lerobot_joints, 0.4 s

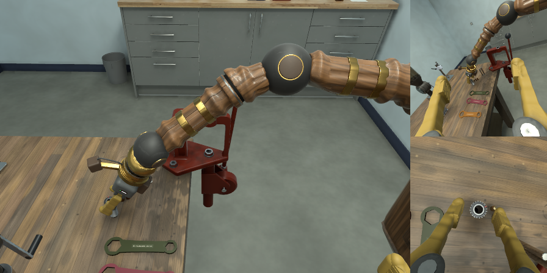R joints 100 11 30 51 112 28 47, 732 -234 69, 56 -6 -82, -10 -99 0, 48. L joints 141 69 40 142 83 -10 4, 378 91 365, 39 -92 -7, -91 -37 -19, 100. Torso joints 470. Camera 502 197 620, 1 -77 -63, -100 -2 0
{"right_j1.pos": 100.4, "right_j2.pos": 11.0, "right_j3.pos": 29.9, "right_j4.pos": 50.9, "right_j5.pos": 111.6, "right_j6.pos": 27.8, "right_j7.pos": 47.2, "right_grip.pos": 48, "left_j1.pos": 140.7, "left_j2.pos": 68.8, "left_j3.pos": 40.3, "left_j4.pos": 141.7, "left_j5.pos": 83.2, "left_j6.pos": -10.0, "left_j7.pos": 4.0, "left_grip.pos": 100, "t1.pos": 470.5}

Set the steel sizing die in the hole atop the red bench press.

{"right_j1.pos": 96.0, "right_j2.pos": 10.1, "right_j3.pos": 31.8, "right_j4.pos": 45.2, "right_j5.pos": 112.5, "right_j6.pos": 28.0, "right_j7.pos": 44.2, "right_grip.pos": 48, "left_j1.pos": 140.7, "left_j2.pos": 68.8, "left_j3.pos": 40.3, "left_j4.pos": 141.7, "left_j5.pos": 83.2, "left_j6.pos": -10.0, "left_j7.pos": 4.0, "left_grip.pos": 100, "t1.pos": 470.5}
